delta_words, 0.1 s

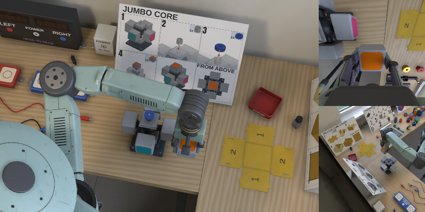R 100 1394 644, -1 100 0, 98 1 -20, 55. Base. Camera 2278, 1 87 49, 100 -1 0

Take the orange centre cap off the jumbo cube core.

R right 12 down 51 near 10 tipright 1 close 11 B500500500
